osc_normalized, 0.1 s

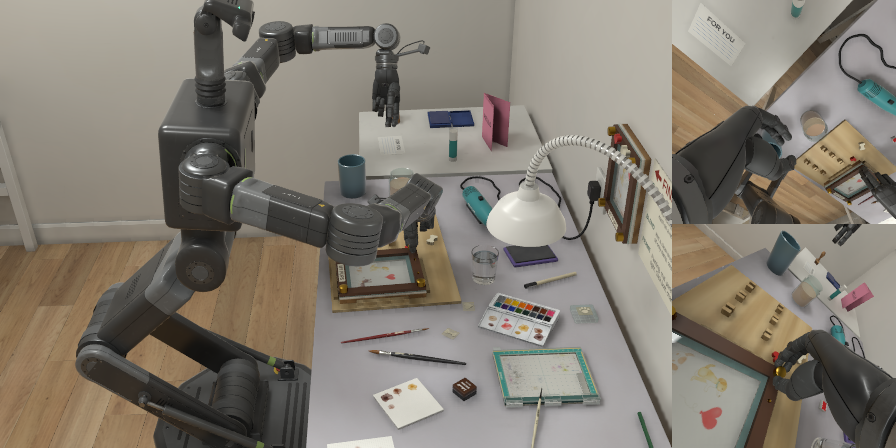R 458 2 54, 1 -1 -100, -2 100 -1, 12, tips 15 33 124, 24 60 126, 6 60 125, -10 43 55, -22 42 51. L 421 401 202, -9 -88 -47, -5 -46 88, 23, tips 15 -27 124, 24 -66 125, 6 -66 125, -10 -40 66, -21 -39 59. Base. Camera 381 -1607 1117, -5 85 -53, 100 3 -5

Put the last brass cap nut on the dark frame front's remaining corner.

[-0.003, 0.002, 0.000, 0.004, 0.004, -0.165, 1.00, 0.000, 0.000, 0.000, 0.000, 0.000, 0.000, 0.000, 0.000, 0.000, 0.000, 0.000, 0.000, 0.000, 0.000, 0.000, 0.000, 0.003, -0.001, 0.000, 0.000, 0.000, 0.51, 0.000, 0.000, 0.000, 0.000, 0.000, 0.000, 0.000, 0.000, 0.000, 0.000, 0.000, 0.000, 0.000, 0.000, 0.000, 0.000, 0.000, 0.000]
